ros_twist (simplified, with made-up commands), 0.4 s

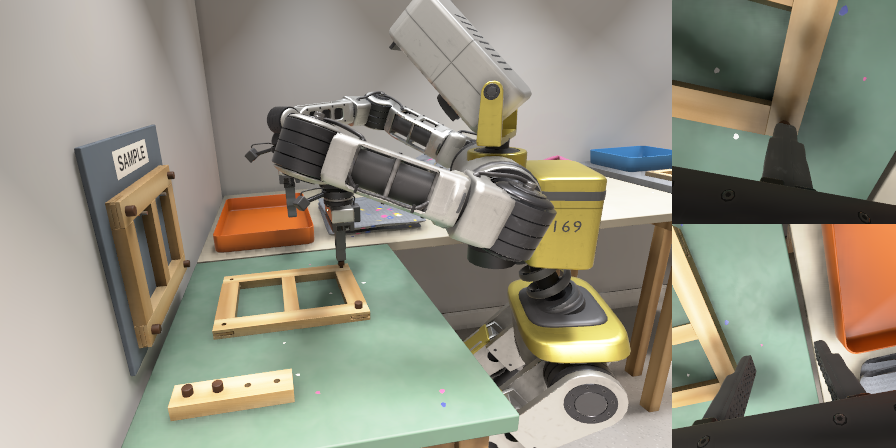R 484 -115 132, 0 0 -100, 35 -94 0, 60. L 349 -32 49, 0 0 -100, 36 -93 0, 0. Base. Camera 166 802 408, 21 -92 -32, -98 -21 -5

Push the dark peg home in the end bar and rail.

right_twist: {linear: {x: 0.000, y: 0.000, z: 0.000}, angular: {x: 0.00, y: 0.00, z: 0.00}}
right_gripper: {position: 0.060}
left_twist: {linear: {x: 0.001, y: 0.001, z: -0.052}, angular: {x: 0.00, y: 0.00, z: 0.00}}
left_gripper: {position: 0.000}
cmd_vel: {linear: {x: 0.000, y: 0.000}, angular: {z: 0.000}}
